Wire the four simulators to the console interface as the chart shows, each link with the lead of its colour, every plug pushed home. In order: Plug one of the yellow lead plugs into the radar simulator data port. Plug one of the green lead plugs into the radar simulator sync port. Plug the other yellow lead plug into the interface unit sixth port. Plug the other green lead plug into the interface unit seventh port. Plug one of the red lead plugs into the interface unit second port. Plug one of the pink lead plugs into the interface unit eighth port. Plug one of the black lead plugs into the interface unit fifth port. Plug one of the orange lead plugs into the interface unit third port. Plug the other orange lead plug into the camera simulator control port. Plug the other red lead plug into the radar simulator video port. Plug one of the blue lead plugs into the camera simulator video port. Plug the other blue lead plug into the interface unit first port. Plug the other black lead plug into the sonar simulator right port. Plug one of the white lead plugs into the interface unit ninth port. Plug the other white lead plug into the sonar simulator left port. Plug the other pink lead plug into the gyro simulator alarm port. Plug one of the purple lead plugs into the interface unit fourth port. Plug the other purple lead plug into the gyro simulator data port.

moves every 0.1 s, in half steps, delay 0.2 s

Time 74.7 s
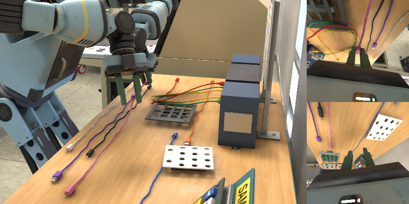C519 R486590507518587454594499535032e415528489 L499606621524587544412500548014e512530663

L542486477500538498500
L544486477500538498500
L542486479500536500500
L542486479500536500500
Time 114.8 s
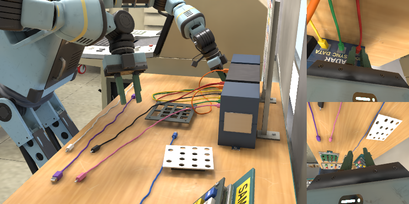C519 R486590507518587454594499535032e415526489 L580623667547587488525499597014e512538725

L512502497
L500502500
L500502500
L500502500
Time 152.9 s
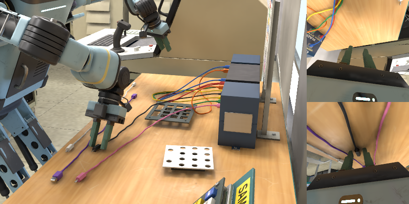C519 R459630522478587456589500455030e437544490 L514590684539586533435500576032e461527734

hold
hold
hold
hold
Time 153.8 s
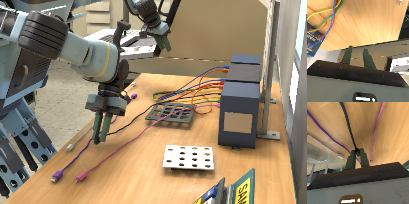C519 R461620524483587454593499464015e436538489 L514590684539586533435500576032e461527734

R547424515500466500500
R555438513498464501500e511454518
R561450513498464501500
R563458512500464500500
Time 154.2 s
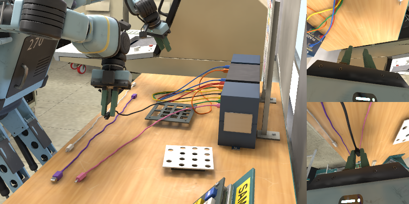C519 R471603527495587451599500489015e438528491 L514590684539586533435500576032e461527734

R563462512500464500500
R565462512499464498500
R565462512499464498500
R565460512500464500500
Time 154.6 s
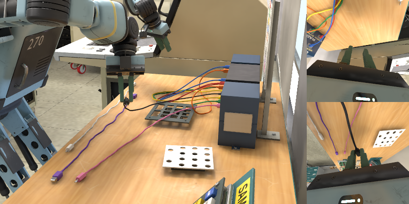C519 R485594529508587451599500517015e440522495 L514590684539586533435500576032e461527734

R565460512500464500500
R565460512499464498500
R565462512499464498500
R563464512500464500500
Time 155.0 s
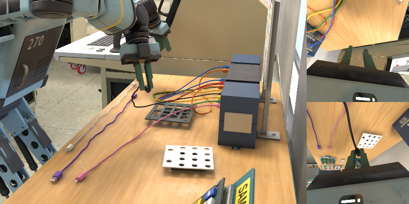C519 R500585532522587455590500543015e441518498 L514590684539586533435500576032e461527734

R563466512500464500500
R563472512499464498500
R562482515499464498500
R558494516500464500500
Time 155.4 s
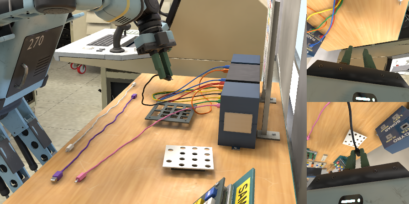C519 R514578535533587462575500566015e443517501 L514590684539586533435500576032e461527734

R556506516500464500500
R553526519499464498500
R547548521499466498500
R539572523499468498500e516538512
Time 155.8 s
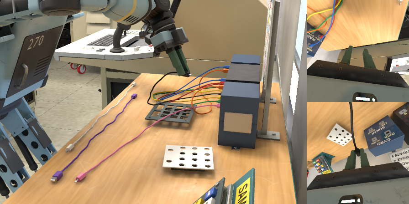C519 R526580538542587473555500584015e445520503 L514590684539586533435500576032e461527734

R529590525499470498500e516546512
R524598523500474500500e514554513
R523594517500478500500
R521586511499484498500
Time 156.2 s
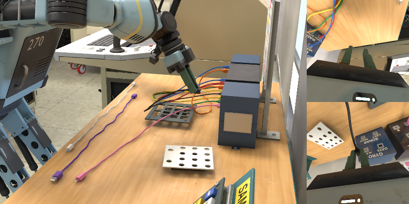C519 R534598544547586483534500594015e449530507 L514590684539586533435500576032e461527734

R520578505499490498500
R520566499
R520560497
R517552495
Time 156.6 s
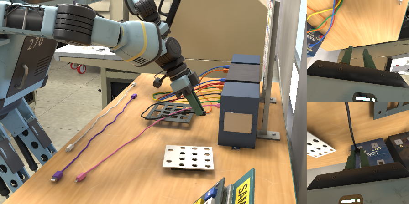C519 R539615545549586487526500596015e452541511 L514590684539586533435500576032e461527734

R514544496
R508526498
R502508499
hold
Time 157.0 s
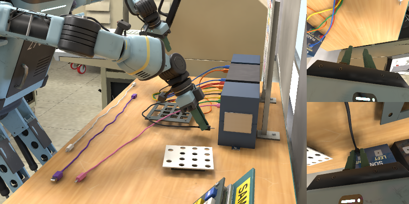C519 R542624544550586487526500596015e453547515 L514590684539586533435500576032e461527734

hold
R506502500501496502500
R513502501503494503500
R515502500
R514500496501500502500
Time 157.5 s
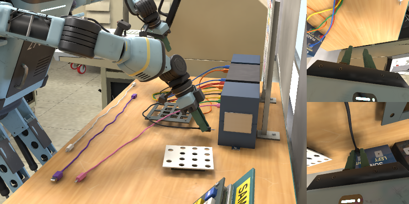C519 R543624544549586488524500597015e453548516 L514590684539586533435500576032e461527734

R512500497
R510500497
R510500497
R514500496
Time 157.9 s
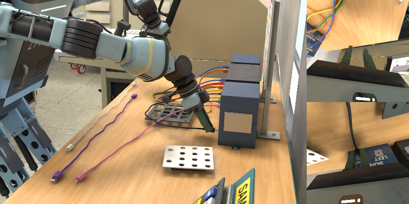C519 R545624544548587489524499597015e454549519 L514590684539586533435500576032e461527734

R519502495
R523502494
R523504492
R527504491
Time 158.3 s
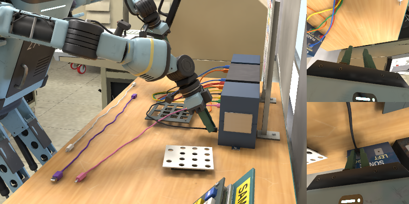C519 R547624543547587489524499597015e455550522 L514590684539586533435500576032e461527734

hold
hold
R507502496
R498502499
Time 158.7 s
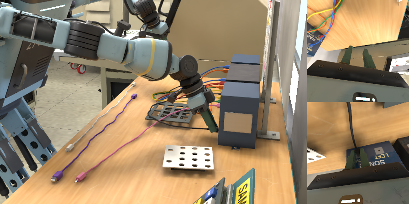C519 R548624543546588489524500597015e455551524 L514590684539586533435500576032e461527734

R496502499
hold
hold
hold
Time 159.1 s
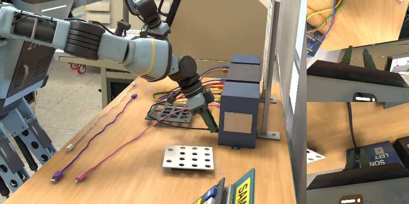C519 R548624543548587489524499597015e455550521 L515590684539586533435500576032e461527734

R496502501500500500511 L483508498500492500500
R494498502500500500512 L462518496500482500500
R486482502 L447524495500474500500
R474460505 L441528495500470500500
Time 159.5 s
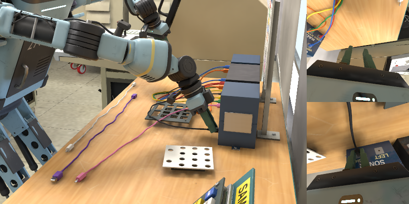C519 R548624543549587489524499597027e454550521 L510592684536586535430500572032e461527733

R461442510 L436530492500468500500
R454426512501502502504 L434532492500466500500
R449418511 L434532492498466501500
R446418506500504500500e479434460 L434534494498468501500e518506483
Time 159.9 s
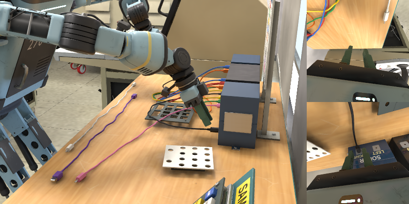C519 R541615545549587489524499597031e452540511 L499597683529586542417500556032e465530730

R440428491500510500500 L435538496501468502500
R431442473501516502500 L439544497501468502500
R426462453501522502500 L455560503498476501500
R424478437501528502500 L474572511498486501500
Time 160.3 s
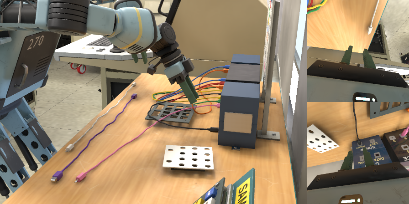C519 R527597543548587485531499595031e445527501 L483607682515586548405500531032e469532727

R424492431499530502500 L489564513500494500500
R426494428499530502500 L499544511500498500500
R425496427501530502500 L502522506
R425496425500532500500
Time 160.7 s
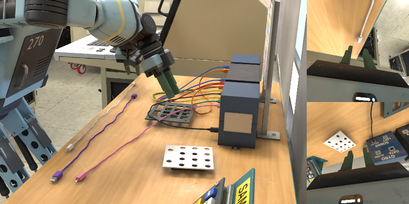C519 R512593531544587476548500588031e435524489 L479619684512586549403500524032e470539726

R425496427500532500500e445492456
R425496427501530502500 L500500500e502494499
R425496427501530502500
R425494427500532500500
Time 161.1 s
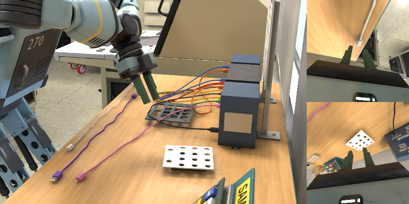C519 R496592515537587467567499574031e422523478 L479621685512587549403500524032e470539726

R423500427499532502500
R426494428499530502500
R427494428500530500500
R428494430500530500500
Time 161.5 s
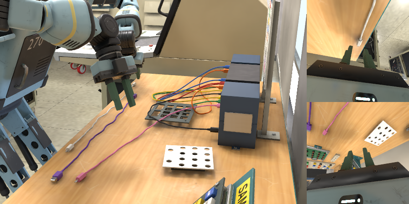C519 R479591499528587459582500557031e406524470 L479621684512587549403500524032e470538726

R434496437499526502500
R447498448499522502500
R470498471500514500500
R489498490
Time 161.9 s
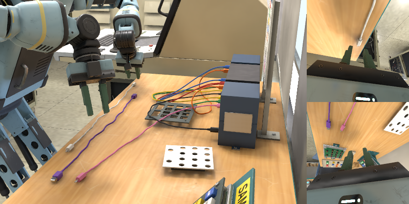C519 R464590485519587454592500539031e390528465 L479621684512587549403500524032e470538726

hold
hold
hold
L499518502500500500495
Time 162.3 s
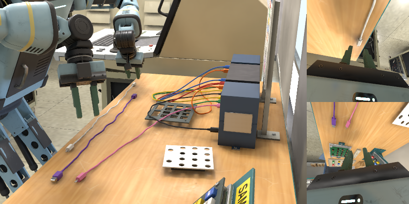C519 R461590482517587454594500535031e389528465 L479621685512587549403500524032e470538726

L499536504500500500491
L499542504e501528498
Re502494501 L499538502e498530501
R500500500 L499522502
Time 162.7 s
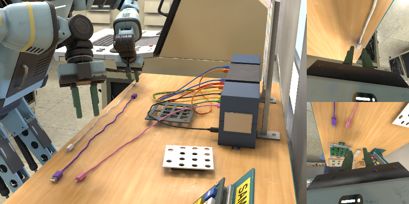C519 R461590482517587454594500535031e389528465 L479627685512587549403500524023e470542725

hold
hold
L500500500500500500476
hold
hold
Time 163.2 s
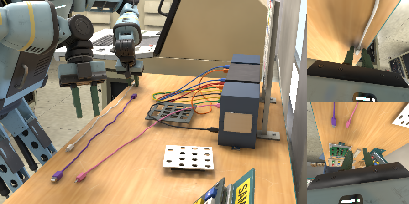C519 R461590482517587454594500535031e389527465 L479629686512586549403500524023e470544725

hold
hold
hold
L503476495
L506450490500504500500
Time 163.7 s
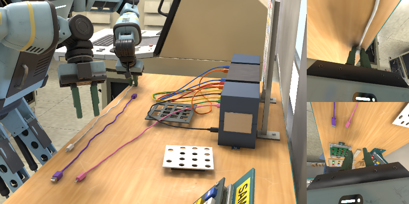C519 R461590482517587454594500535031e389527465 L479630686512586549403500524014e470544725

L510428481500510500500
L512416468500514500500
L520420449500520500500
L526430433502528499500
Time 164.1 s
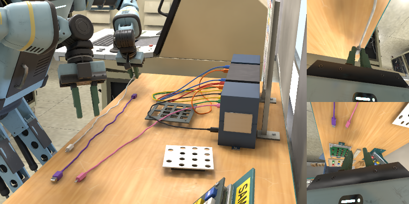C519 R461590482517587454594500535031e389527465 L482613680516587547405501532014e470539726

L531442422502532501500e548464440
L532452417501534502500e545462436
L532456417500536500500
L532458417498536499500
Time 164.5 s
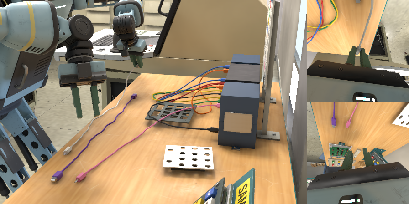C519 R461590482517587454594500535031e389527465 L487602665526586543414499552014e479531714

L532462417498536501500
L535466419500536500500
L537472420500534500500
L539474420500534500500
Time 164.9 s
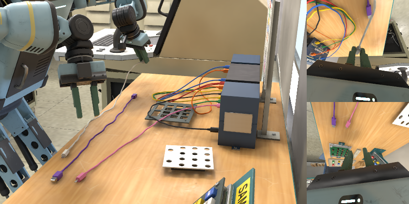C519 R461590482517587454594500535031e389527465 L495593647537586534432500573014e485526701

L539480421500536500500e514480449
L541484421498536501500e511484454
L544488422498536501500e509494456
L546492424498536499500e507492457
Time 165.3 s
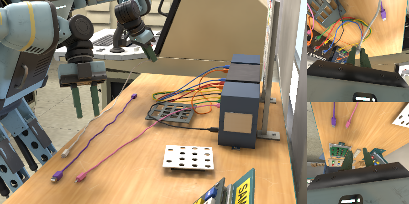C519 R461590482517587454594500535031e389528465 L504589629544587524454499589014e488522690

L546498424499536498500e508500461
L548500423500536500500e508506461
L551502425498536501500e506506461
L553506426498534501500
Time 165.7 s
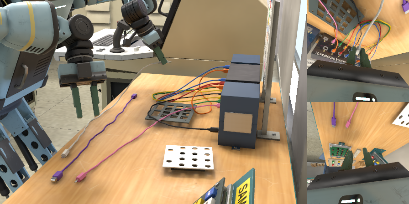C519 R461590482517587454594500535031e389528465 L514587612549587511480499598014e490522680

L559514427498534499500
L566526429499534498500
L571538438499532498500
L573548448499526498500
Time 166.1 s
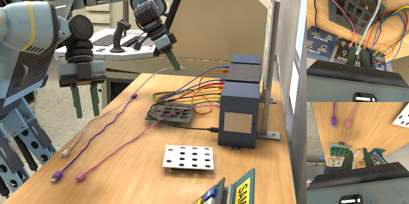C519 R461590482517587454594500535031e389527465 L527590596550587498506499600014e492525671

L570556459498520499500
L566562468498516499500
L555564480499512498500
L542564485500506500500
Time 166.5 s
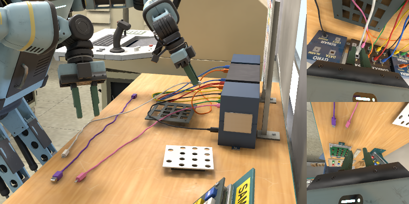C519 R461590482517587454594500535031e389527465 L544603585549586488523500597014e492535662

L529562490
L522560496
L518554499499500498500
L514544498
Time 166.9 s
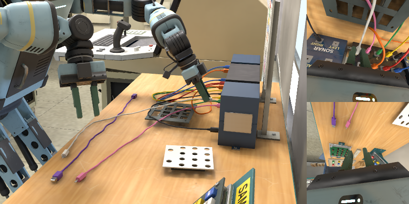C519 R461590482517587454594500535031e389527465 L550615583549586488525500597014e491544655

L508526498
hold
L500500500
hold
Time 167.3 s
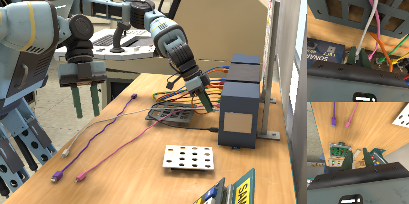C519 R461590482517587454594500535031e389527465 L552621583550586487525500597014e490548653

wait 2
L508498500
L516496498
L517498495501502502500
L515500496
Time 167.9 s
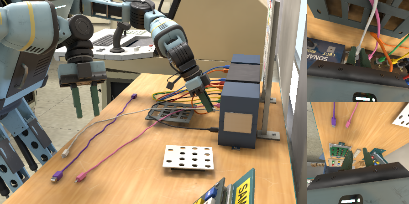C519 R461590482517587454594500535031e389527465 L553621583550586487525500597014e490548652

L514500496
L512500497
L510500499
L514502496
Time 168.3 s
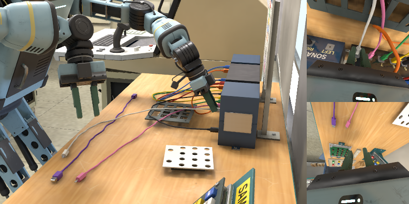C519 R461590482517587454594500535031e389527465 L556621582549587487526500597014e489549649

L519502495
L521502494
L526502495498500499500
L528504495
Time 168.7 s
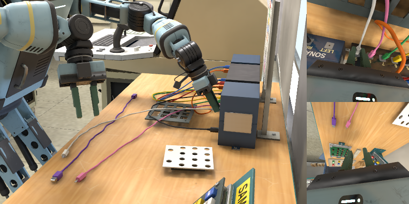C519 R461590482517587454594500535031e389527465 L558620582548587488526499597014e488550646

L522502496
L520502497
L510502499
L501502502
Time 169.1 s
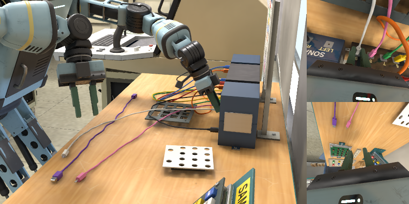C519 R461589482517587454594500535031e389527465 L559620581547587487525500597014e488551645

L498502501
hold
hold
hold
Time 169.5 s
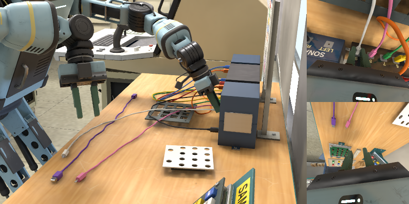C519 R461590482517587454594500535031e389527465 L559621581549586487526500597014e489550647

R485512522500508500500 L498500501500500500511
R471524549500516500500 L496498501500500500512
R460532568500522500500 L486482504
R452536579500526500500 L475458509
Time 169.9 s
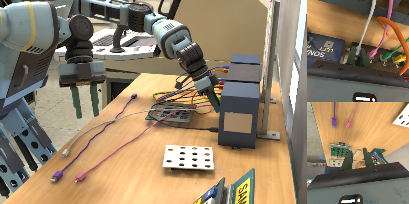C519 R459592485515587453595500531031e392528465 L559621581549586487526500597023e489550648

R449538583498528501500 L459438511
R448540584500530500500e579506527 L448426516501500502504
R449544582501530502500 L444420523501498502500
R452548577501528502500 L445424533501494502500e504436555
